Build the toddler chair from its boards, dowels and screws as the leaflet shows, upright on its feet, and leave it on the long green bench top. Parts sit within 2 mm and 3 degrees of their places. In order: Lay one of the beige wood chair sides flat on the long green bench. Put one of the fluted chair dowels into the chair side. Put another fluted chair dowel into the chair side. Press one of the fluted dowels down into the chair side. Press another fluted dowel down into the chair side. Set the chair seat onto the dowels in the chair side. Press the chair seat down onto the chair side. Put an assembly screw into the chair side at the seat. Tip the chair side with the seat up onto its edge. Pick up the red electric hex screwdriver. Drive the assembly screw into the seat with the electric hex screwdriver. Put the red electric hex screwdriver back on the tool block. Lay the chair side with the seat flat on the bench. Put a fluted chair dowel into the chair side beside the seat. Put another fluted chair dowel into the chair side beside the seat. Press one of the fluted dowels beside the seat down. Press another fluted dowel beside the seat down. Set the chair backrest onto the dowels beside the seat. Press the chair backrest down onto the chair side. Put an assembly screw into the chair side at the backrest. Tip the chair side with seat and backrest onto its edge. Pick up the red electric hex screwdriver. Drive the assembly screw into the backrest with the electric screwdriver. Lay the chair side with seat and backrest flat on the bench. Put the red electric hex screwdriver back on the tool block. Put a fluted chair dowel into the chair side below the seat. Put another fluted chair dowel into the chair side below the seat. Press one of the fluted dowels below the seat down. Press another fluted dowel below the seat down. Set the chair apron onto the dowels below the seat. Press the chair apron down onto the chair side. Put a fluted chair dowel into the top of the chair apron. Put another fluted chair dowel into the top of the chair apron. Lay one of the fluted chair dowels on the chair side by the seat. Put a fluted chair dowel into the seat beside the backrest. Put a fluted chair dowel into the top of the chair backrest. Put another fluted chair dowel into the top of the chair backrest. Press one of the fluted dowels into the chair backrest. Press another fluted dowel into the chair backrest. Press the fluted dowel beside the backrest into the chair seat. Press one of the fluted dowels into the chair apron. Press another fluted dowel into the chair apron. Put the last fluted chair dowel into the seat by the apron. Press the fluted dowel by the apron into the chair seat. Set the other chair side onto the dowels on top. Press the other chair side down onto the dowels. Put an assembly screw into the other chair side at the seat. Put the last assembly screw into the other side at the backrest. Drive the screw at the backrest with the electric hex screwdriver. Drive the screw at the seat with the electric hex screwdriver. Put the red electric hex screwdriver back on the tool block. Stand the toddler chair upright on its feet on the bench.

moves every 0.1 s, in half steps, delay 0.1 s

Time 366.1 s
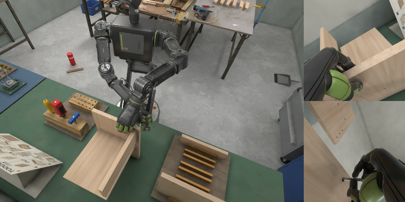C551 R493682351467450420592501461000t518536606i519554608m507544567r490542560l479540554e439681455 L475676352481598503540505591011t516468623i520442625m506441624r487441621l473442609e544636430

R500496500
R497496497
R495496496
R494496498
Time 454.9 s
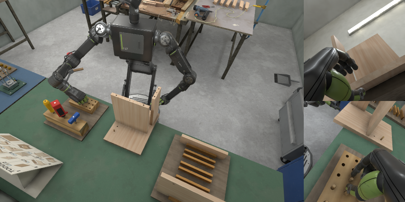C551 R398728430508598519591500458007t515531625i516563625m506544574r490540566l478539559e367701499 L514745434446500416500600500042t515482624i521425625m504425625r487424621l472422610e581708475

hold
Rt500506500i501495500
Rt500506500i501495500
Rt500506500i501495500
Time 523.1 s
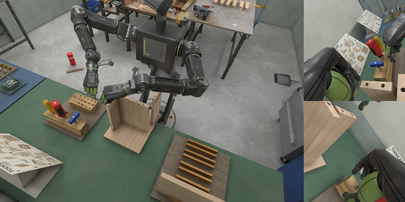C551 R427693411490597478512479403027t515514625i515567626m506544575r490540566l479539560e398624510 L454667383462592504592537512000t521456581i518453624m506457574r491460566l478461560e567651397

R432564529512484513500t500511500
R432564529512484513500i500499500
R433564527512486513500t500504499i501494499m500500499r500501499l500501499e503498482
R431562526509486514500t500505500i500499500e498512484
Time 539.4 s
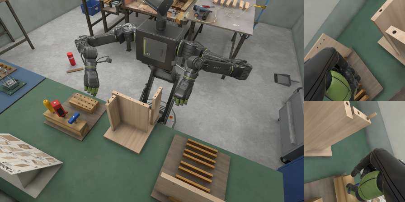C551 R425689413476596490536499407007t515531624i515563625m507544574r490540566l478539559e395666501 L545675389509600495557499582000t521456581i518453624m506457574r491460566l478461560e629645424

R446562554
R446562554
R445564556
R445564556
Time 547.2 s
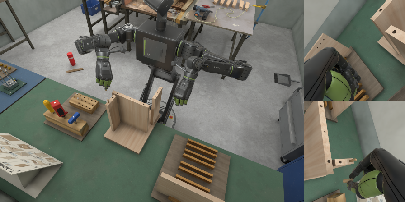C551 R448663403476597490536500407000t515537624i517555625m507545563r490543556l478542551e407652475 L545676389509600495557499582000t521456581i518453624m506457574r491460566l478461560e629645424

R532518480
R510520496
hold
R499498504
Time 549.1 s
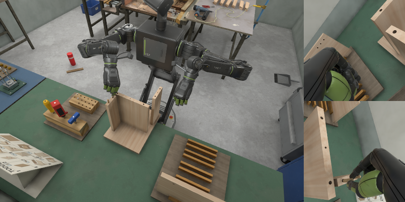C551 R458666395476597490536499407000t515537624i516555625m507545562r490543556l478542551e412653469 L545675389509600495557499582000t521456581i518453624m506457574r491460566l478461560e629645424

hold
R499500502
R499502502
R499506502
R499508504
R499508504
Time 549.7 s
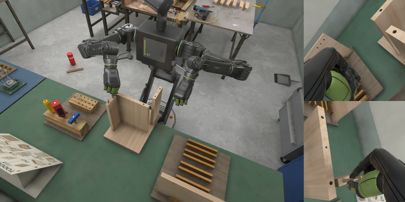C551 R458667394476597490536499407000t515537624i516555625m507545562r490543556l478542551e412654469 L545675389509600495557499582000t521456581i518453624m506457574r491460566l478461560e629645424

R499508504
hold
hold
hold
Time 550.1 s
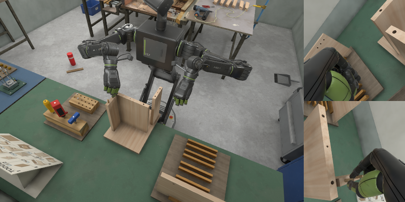C551 R458668395476596490535499407000t515538624i516556625m507545562r490543556l478542551e412655469 L545675389509600495557499582000t521456581i518453624m506457574r491460566l478461560e629645424

Rt502505499i501495499
Rt501500500i500499500
Rt500498500i500502500
Rt500496500i500504500
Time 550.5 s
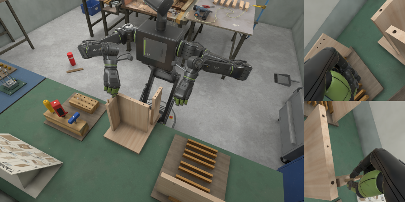C551 R458669395476596490536499407000t515537625i516557626m507545562r490543556l478542551e412655469 L545675389509600495557499582000t521456581i518453624m506457574r491460566l478461560e629645424

Rt500494500i499506500m500500502r500499502l500499501
Rt500496500i499505500m500497504r500498504l501497503
Rm500499507r500499503l500499503
Rm500500504r500499506l501499505
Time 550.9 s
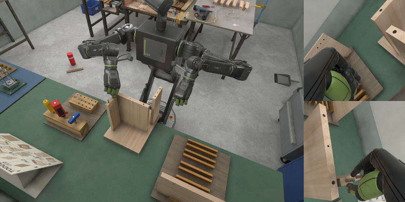C551 R458669395476597490536499407006t515532624i515562626m507543566r490541559l478540553e412655469 L545675389509600495557499582000t521456581i518453624m506457574r491460566l478461560e629645424

R493486506m499500503r500499505
R482462512i500499500m499500502r500499505l501499504
R462466526l500500502
R437502539m500500502l500500502
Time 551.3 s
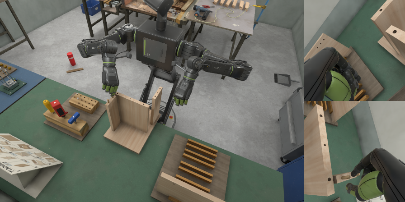C551 R455664396476597490536499407007t515531624i515563626m506543570r490540565l479539558e411654470 L545676389508600495557499582000t521456581i518453624m506457574r491460566l478461560e629645424

R422540549m500500502l500500501
R420558550m500500502
R425566547m500500502
R430570545m500500502e464534585
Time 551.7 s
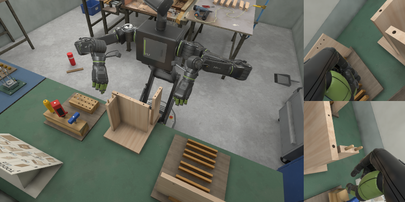C551 R439674406476597490536499407006t515531624i515562626m506543572r490540566l479539560e402660483 L545675389509600495557499582000t521456581i518453624m506457574r491460566l478461560e629645424

R431570543m500501502
R430570545
R428570546
R428570544
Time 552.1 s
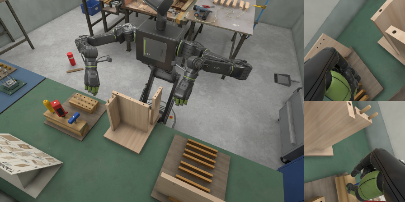C551 R424689415476597490536499407007t515531624i515562626m506544574r490540566l479539560e395667502 L545675389509600495557499582000t521456581i518453624m506457574r491460566l478461560e629645424

R428570544
R430570545
R430570545
R431570543
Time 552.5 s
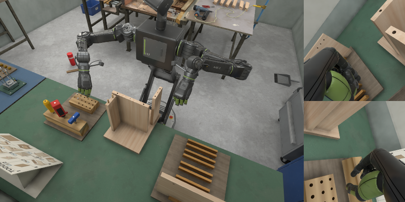C551 R409705424476597490536499407007t515531624i515562626m506544574r490540566l479539560e393669521 L545675389509600495557499582000t521456581i518453624m506457574r491460566l478461560e629645424

R430570545
R430570545502500501500
R445554536
R474524517
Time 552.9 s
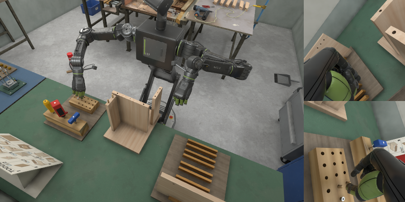C551 R395718433476597490536499407007t515531624i515562626m506544574r490540566l479539560e393669533 L545675389509600495557499582000t521456581i518453624m506457574r491460566l478461560e629645424

hold
hold
hold
hold
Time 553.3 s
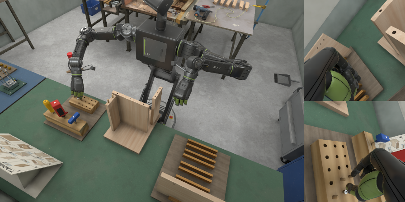C551 R392722435476597491536500407007t515531624i515562626m506544574r490540566l479539560e393668535 L545675389509600495557499582000t521456581i518453624m506457574r491460566l478461560e629645424

R504498500
R504498500
R504498500
hold
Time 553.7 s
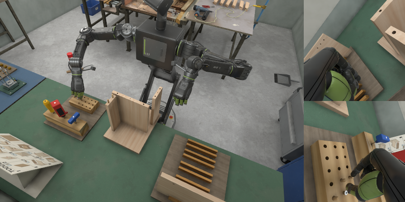C551 R392722434476597491535500407007t515531624i515562626m506544574r490540566l479539560e393669535 L545675389509600495557499582000t521456581i518453624m506457574r491460566l478461560e629645424

hold
hold
R501512503
R500526504
R501528503
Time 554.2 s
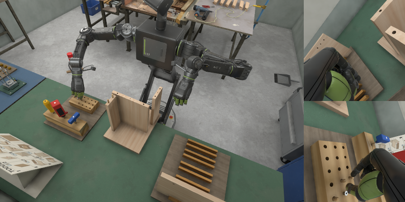C551 R393723434476597491535500407007t515531624i515562626m506544574r490540566l479539560e393669535 L545675389509600495557499582000t521456581i518453624m506457574r491460566l478461560e629645424

R499520502
R501512503
hold
hold
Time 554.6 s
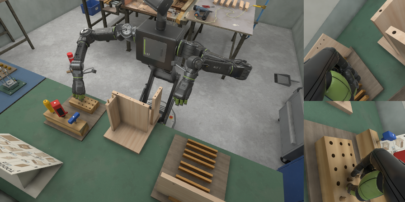C551 R392728434476597491536500407007t515531624i515562626m506544574r490540566l479539560e394670535 L545675389509600495557499582000t521456581i518453624m506457574r491460566l478461560e629645424

Rt500505500i501494500
hold
R500498500t500505500i501493500
Rt500505500i500493500
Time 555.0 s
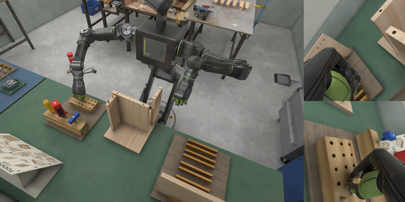C551 R392728434476597491535500407000t515535624i516557626m506544574r490540566l479539560e394670535 L545675389509600495557499582000t521456581i518453624m506457574r491460566l478461560e629645424

Rt500501500i500497499
Rt500505498i501493497m500500499r500500499l500500499
Rt501506497i501494497m500500497r500500497l501500497
Rt501508497i501496498
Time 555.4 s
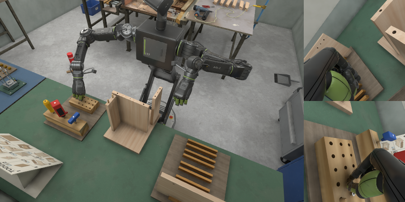C551 R393728434476597490536500407000t515535625i516553626m506544574r490540565l479539559e394670534 L545675389509600495557499582000t521456581i518453624m506457574r491460566l478461560e629645424

Rt501507498i501497498m500500497r500500497l501500497
Ri501497498m500500497r500500497
hold
Ri500497498m500500497r500501498l500501498
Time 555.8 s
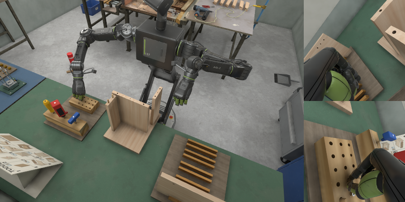C551 R393728434476597490536500407000t515535625i517553626m506544570r490540562l479539556e394670534 L545675389509600495557499582000t521456581i518453624m506457574r491460566l478461560e629645424

hold
hold
Ri501497498m500500499r499501499
hold
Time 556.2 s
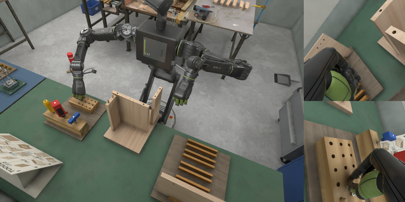C551 R393728434476597490536500407000t515535625i516553626m506544567r491541560l479540554e394670534 L545675389509600495557499582000t521456581i518453624m506457574r491460566l478461560e629645424

hold
R500492504
R500486504
hold
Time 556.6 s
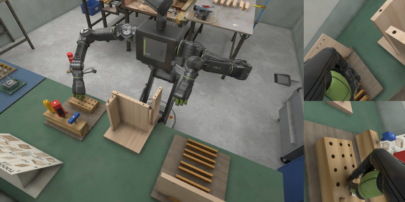C551 R393727435476597491536500407000t515535624i517553626m506544567r490541559l479540554e394670535 L545675389509600495557499582000t521456581i518453624m506457574r491460566l478461560e629645424

R500494500
hold
hold
hold
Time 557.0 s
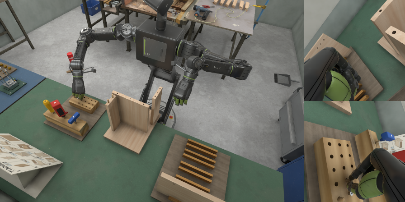C551 R392726434476597491535500407000t515535625i517552626m506544567r490541559l479540554e393670535 L545675389509600495557499582000t521456581i518453624m506457574r491460566l478461560e629645424

hold
hold
R501478503t502512496i500495497m500500499r500501499l500501499
R504456501t502513496i500494497m500501498r500501498l500501498e497480503
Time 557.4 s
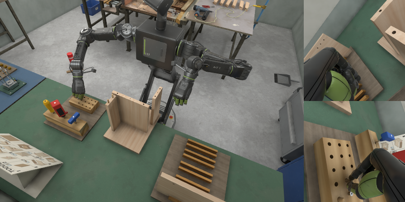C551 R392726434476597491536500407000t515535625i517552626m506544567r490541559l479540554e393670535 L545675389509600495557499582000t521456581i518453624m506457574r491460566l478461560e629645424

R515440495i501494497m500500497r500501498
R533436487t502511497i501494497m500501498r500501498
R554432479i501494497m500500498l500501499
R567430473i501495497
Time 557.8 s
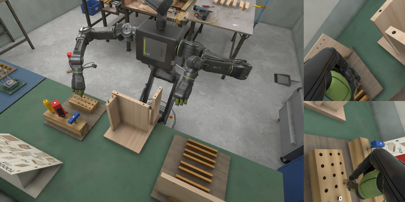C551 R397714433476597491535500407000t515535625i517552626m506545564r490542557l478541552e393667534 L545675389509600495557499582000t521456581i518453624m506457574r491460566l478461560e629645424

R572428471
R574428472t502512496i501493496r500501499
R574426472
R574428472498500499500
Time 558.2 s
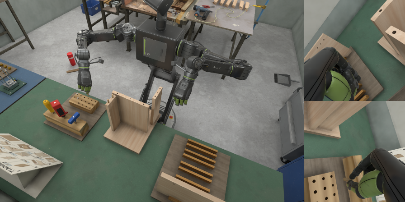C551 R412699426476597491536500407000t516538624i516555625m506545563r490543556l478542551e392667524 L545675389509600495557499582000t521456581i518453624m506457574r491460566l478461560e629645424

R574428472t501508497i502490496
R573428473
R571428473
R572430471t500505499i501495499e520468413
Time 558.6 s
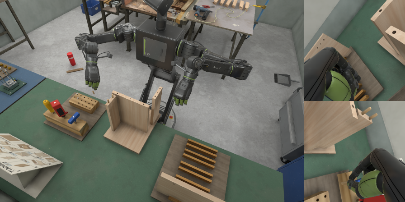C551 R426685420476597490535499406000t516540623i517552624m506545563r490543556l478542551e393666508 L545675389509600495557499582000t521456581i518453624m506457574r491460566l478461560e629645424

R574430472i501494498
R573430473t499500501i499501501m500499511r500497510l501497508
R573430473t499502501i499499501
R577434470m500500509
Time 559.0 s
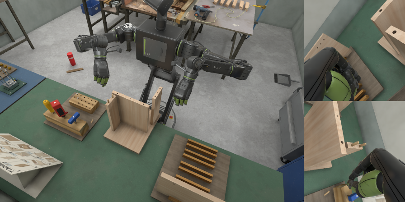C551 R444669413476597490535499407000t515539624i517552625m506543569r490541561l479540556e399659489 L545675389509600495557499582000t521456581i518453624m506457574r491460566l478461560e629645424

R582446468t500501500i500499500
R581464466t500507498i501493498m500500499r500500499
R560498474t501506498m500500497r500500497l500500498
R533526487m500500497
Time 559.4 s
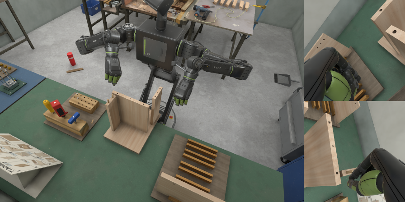C551 R461659405476596490536500407000t515540625i517551625m506544573r490540565l479539559e409650472 L545675389509600495557499582000t521456581i518453624m506457574r491460566l478461560e629645424

R510524497m500500497r500500497l500500497
R499508502m500500497r500501498l500501498
Ri501496498
Rr500501499
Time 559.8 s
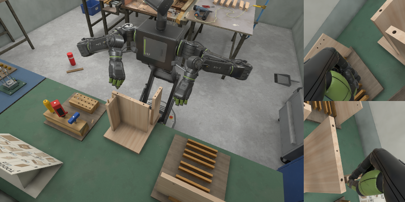C551 R463663404476597490535499406000t515540625i517551625m506544569r490541561l478540556e411652470 L545675389509600495557499582000t521456581i518453624m506457574r491460566l478461560e629645424

Rt500505498i500498499
Rt500503499i500501500m500500502r500499501l501499501
R497498503t500504499m500500503r500499503l501499502
R494498504m500500503l500499502
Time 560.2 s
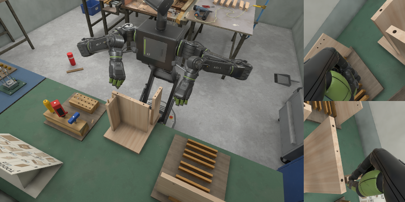C551 R463663404476596490536499407000t515538625i517549625m506544570r490541562l479540556e411652470 L545675389508600495557499582000t521456581i518453624m506457574r491460566l478461560e629645424

R496498505m500500502r500500502l500500502
Rt500504499i500502500m500500502
Rr500500501
Rr500500501l500500501
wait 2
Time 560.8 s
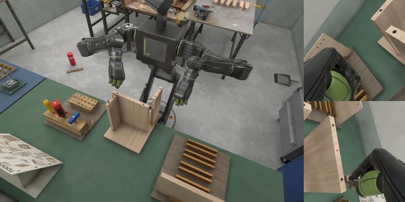C551 R463663404476596490535499407000t515538625i517550625m506544573r490540565l478539559e411652470 L545675389509600495557499582000t521456581i518453624m506457574r491460566l478461560e629645424

hold
Rt500503499
hold
hold
Rt500504499
hold
hold
hold
Rt500503499
Ri500502500
hold
Rt500504499
hold
hold
hold
Rt500503499
hold
hold
hold
Rt500504499
hold
hold
Rt500503499
hold
hold
hold
Rt500504499l500500499
Ri500501500
hold
hold
Rt500503499i500502500
hold
hold
hold
Rt500504499i500501500
hold
hold
Ri500502500
Rt500503499
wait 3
Rt500504499
Rm500500499r500500499
hold
hold
Rt500503499
hold
R492498510500504500500
R464496531500518496500t500499499i499506501m500500501r500500501
R438496553499530493500t500492500i499513502l501500501e461502549
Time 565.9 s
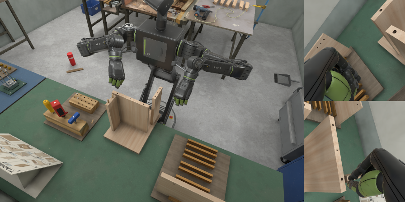C551 R462663405475596491534500406000t514538625i518550625m506544572r490540564l478539558e411652470 L545675389508600495557499582000t521456581i518453624m506457574r491460566l478461560e629645424

R429506560499536493500t500488500i498520502m500500502r500500502e455506559
R431518554499538493500t500490500i498515500e461514560
R434526547499538493500t500495500i498506498e466516558
R435528545499536493500t500499500
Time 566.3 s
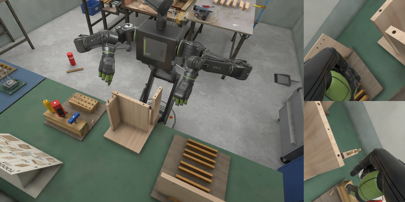C551 R449665416479598495510497401011t514528624i516566627m506543574r490540566l479539559e402654482 L545675389509600495557499582000t521456581i518453624m506457574r491460566l478461560e629645424

R436530547499536493500
R436530547499536493500t501501500
R436532547499536493500
R435532545499538493500
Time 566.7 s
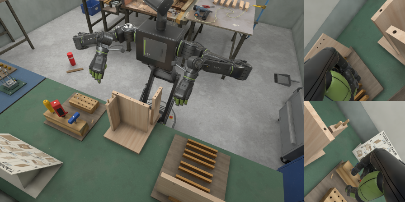C551 R435672425483599498482495402013t515527624i515566626m506544574r490540566l479539559e396658496 L545675389508600495557499582000t521456581i518453624m506457574r491460566l478461560e629645424

R439534540499538493500t500501500
R443536535499536493500
R448540522498536495500
R458548509498536495500
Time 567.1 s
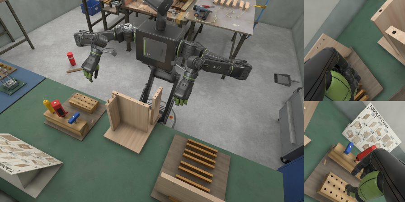C551 R422680434489599501455496411012t515528624i515566626m506544574r490540566l479539559e392662510 L545675389508600495557499582000t521456581i518453624m506457574r491460566l478461560e629645424

R470556490498536495500
R479564472496538494500e506522479
R491572453496536494500e513530456
R499576439496536494500
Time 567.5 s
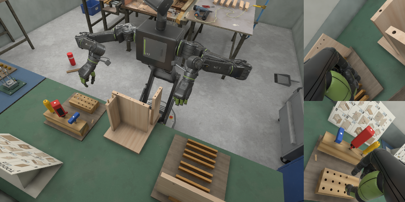C551 R415690433493600502435496424011t515528624i515566626m506544574r490540566l479539559e393666511 L545675389509600495557499582000t521456581i518453624m506457574r491460566l478461560e629645424

R504580431494536493500
R507580429493534495500
R506580431493534495500
R506578431493534495500
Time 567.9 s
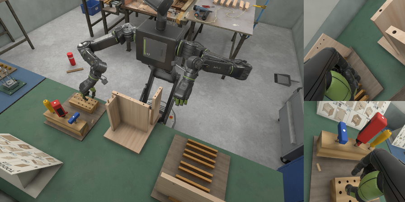C551 R414710418498600499415498447011t515529624i515566626m506544574r490540566l479539559e399676497 L545676389509600495557499582000t521456581i518453624m506457574r491460566l478461560e629645424

R505578433493534495500
R505576439495530496500e548532444
R502562462496518499500e533522466
R501544487
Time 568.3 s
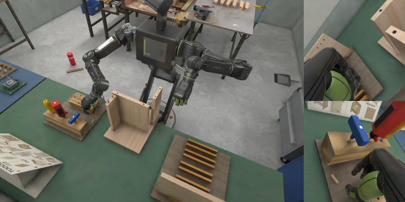C551 R415727403501600496405500470011t515529624i515566626m506544574r490540566l479539559e409684483 L545675389509600495557499582000t521456581i518453624m506457574r491460566l478461560e629645424

R500522500
R501504503498500499500
hold
R499498502
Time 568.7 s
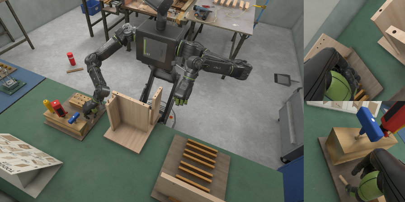C551 R415733401501600495404500473011t515529624i515566626m506544574r490540566l479539559e411687482 L545675389509600495557499582000t521456581i518453624m506457574r491460566l478461560e629645424

R499488502
R499450504
R499408504
R498390506e486452488
